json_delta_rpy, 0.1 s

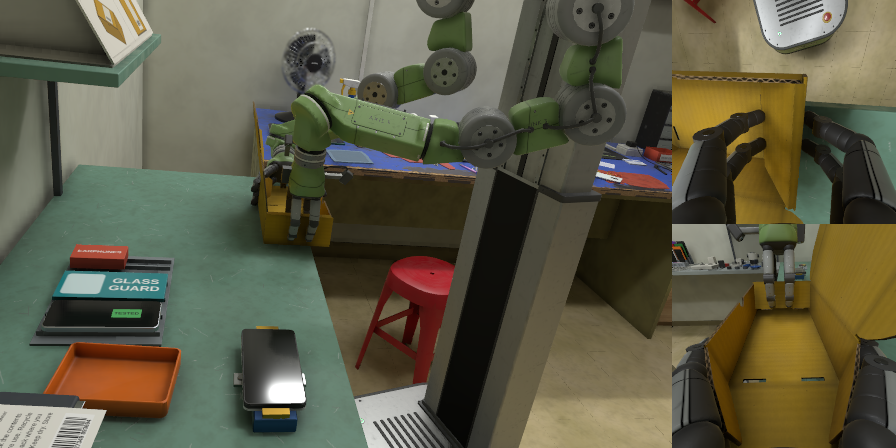R 378 -248 870, 26 92 -30, 96 -27 0, 126, tips 18 -80 143, 18 79 144, -18 76 145, -18 -78 145. L 420 -71 873, -4 -15 -99, 26 95 -15, 40, tips 18 27 147, 18 -29 147, -18 -29 147, -18 28 147. Base. Camera 869 924 1336, -44 -82 -38, -90 42 13

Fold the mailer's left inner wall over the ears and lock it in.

{"right": {"index": {"index_x": 0.0, "index_y": 1.3, "index_z": -1.2}, "ring": {"ring_x": 0.0, "ring_y": -1.0, "ring_z": -0.8}}, "left": {"position": {"x": 0.4, "y": 1.6, "z": -1.0}, "rotation": {"roll": 0.9, "pitch": -0.6, "yaw": 0.2}, "grip": 0.00, "thumb": {"thumb_x": 0.0, "thumb_y": -12.2, "thumb_z": -8.2}, "index": {"index_x": 0.0, "index_y": 15.2, "index_z": -13.0}, "middle": {"middle_x": 0.0, "middle_y": 15.4, "middle_z": -13.3}, "ring": {"ring_x": 0.0, "ring_y": -16.3, "ring_z": -13.5}}}
